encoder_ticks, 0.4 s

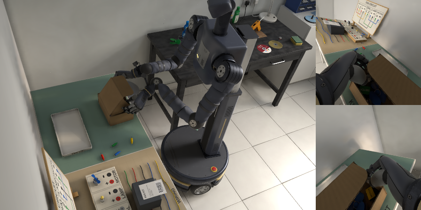R joints 11 13 -29 108 -25 -60 114, 603 -118 121, 70 49 -52, 57 -82 1, 2, tips 15 37 125, 21 53 126, 5 54 124, -12 48 121, -28 50 109. L joints 21 7 -52 102 -43 -92 139, 564 63 119, 82 -21 -53, -25 -97 0, 23, tips 15 -29 124, 20 -67 124, 4 -66 125, -12 -65 121, -27 -68 109. Torso joints 732. Base. Camera 767 1248 1366, -22 -66 -71, -97 24 8
2173,2194,1722,3276,1762,1370,3342,2,15,37,125,21,53,126,5,54,124,-12,48,121,-28,50,109,2283,2130,1459,3213,1563,1000,3635,23,15,-29,124,20,-67,124,4,-66,125,-12,-65,121,-27,-68,109,732,0,0,2048

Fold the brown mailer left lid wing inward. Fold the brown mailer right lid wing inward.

2177,2194,1719,3270,1769,1369,3337,0,16,44,123,20,48,124,5,54,124,-12,48,121,-27,50,109,2246,2181,1434,3328,1550,964,3571,52,15,-12,125,21,-82,125,4,-82,126,-12,-81,122,-27,-83,109,732,0,0,2048
